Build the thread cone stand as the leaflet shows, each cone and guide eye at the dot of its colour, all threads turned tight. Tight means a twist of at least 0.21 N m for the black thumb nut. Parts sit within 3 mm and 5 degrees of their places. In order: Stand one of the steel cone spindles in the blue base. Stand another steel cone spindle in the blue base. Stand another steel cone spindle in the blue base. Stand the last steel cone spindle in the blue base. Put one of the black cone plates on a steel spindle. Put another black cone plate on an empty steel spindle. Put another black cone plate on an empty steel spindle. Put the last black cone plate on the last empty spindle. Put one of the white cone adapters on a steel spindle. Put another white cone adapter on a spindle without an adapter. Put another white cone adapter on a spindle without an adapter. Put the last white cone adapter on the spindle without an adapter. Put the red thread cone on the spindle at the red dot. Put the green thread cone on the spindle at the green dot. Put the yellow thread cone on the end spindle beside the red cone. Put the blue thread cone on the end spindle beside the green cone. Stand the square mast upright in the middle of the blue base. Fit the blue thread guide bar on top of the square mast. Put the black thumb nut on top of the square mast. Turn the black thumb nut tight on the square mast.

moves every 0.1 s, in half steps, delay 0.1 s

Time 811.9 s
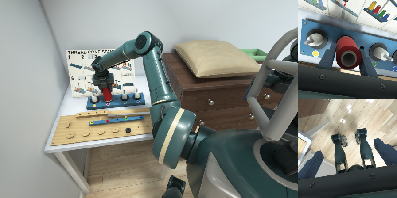C542 R615587352500600500587500450110e672546305 L445639427496597525598499518045e505549383

hold
hold
hold
hold
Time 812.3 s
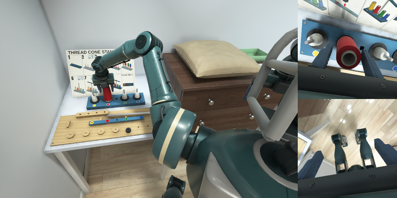C542 R615587352500600500587500450110e672546305 L445638427496597525598499518060e505548383

hold
L500490500
L500468500
L504440500
L510414501498500500500
L536422503496500500500
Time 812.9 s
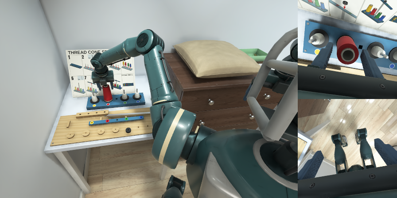C542 R615587352500600500587500450110e672546305 L446630427496597525598499518060e509544381

L575458509492500499500e564474493
L603492513490500499503
L613508512488500499500
L615514512488500497500
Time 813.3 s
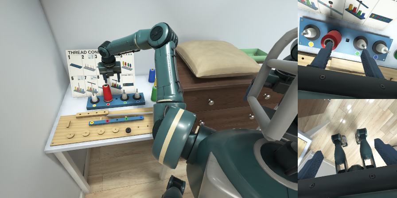C542 R615587352500600500587500450110e672545305 L459622429497598521598500518063e520540380

L615514512488500497500
L613514512488500497500
L613512512490500497500
L615512512490500497500
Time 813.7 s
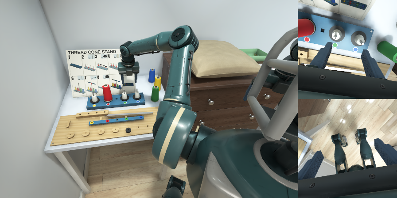C542 R615587352500600500587500450110e672545305 L486625432498599511598500519063e542543380

L613512512490500499500
L611512512488500499500
L609512512488500497500
L591516510492500497500
